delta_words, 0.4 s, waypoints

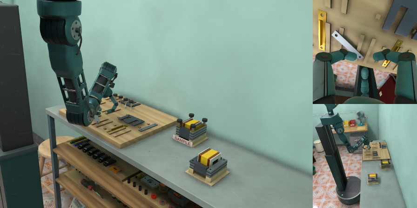R -235 584 1347, 1 100 -1, 57 -1 -82, 43, tips 0 -30 136, 26 15 136, -25 15 136. Base. Camera 665, 2 36 93, 100 -5 0

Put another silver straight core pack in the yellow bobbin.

R left 42 up 1 away 33 ccw 11 tipleft 1 close 1t500500501i500501500m500500500 B500500500
